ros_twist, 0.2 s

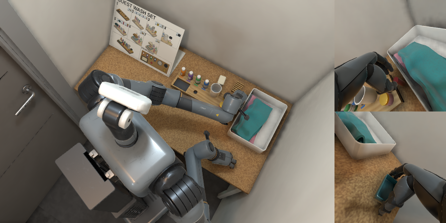R 379 -211 29, -1 0 -100, 63 -78 0, 96, tips 16 -10 123, 29 103 124, 6 104 125, -18 103 121. L 623 -71 94, 0 0 -100, -98 -20 0, 32, tips 17 -23 123, 26 -71 124, 6 -72 124, -15 -73 121. Base. Camera -6 -244 1408, 24 27 -93, 76 -66 0

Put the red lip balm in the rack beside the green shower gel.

right_twist: {linear: {x: 0.000, y: 0.000, z: 0.000}, angular: {x: 0.00, y: 0.00, z: 0.00}}
right_gripper: {position: 0.096}
right_thumb: {thumb_x: 0.000, thumb_y: 0.000, thumb_z: 0.000}
right_index: {index_x: 0.000, index_y: 0.000, index_z: 0.000}
right_middle: {middle_x: 0.000, middle_y: 0.000, middle_z: 0.000}
right_ring: {ring_x: 0.000, ring_y: 0.000, ring_z: 0.000}
left_twist: {linear: {x: 0.003, y: 0.001, z: -0.035}, angular: {x: 0.00, y: -0.01, z: 0.09}}
left_gripper: {position: 0.031}
left_thumb: {thumb_x: -0.002, thumb_y: -0.006, thumb_z: -0.002}
left_index: {index_x: -0.001, index_y: -0.005, index_z: -0.003}
left_middle: {middle_x: 0.000, middle_y: 0.002, middle_z: 0.000}
left_ring: {ring_x: 0.000, ring_y: 0.000, ring_z: 0.000}
cmd_vel: {linear: {x: 0.000, y: 0.000}, angular: {z: 0.00}}
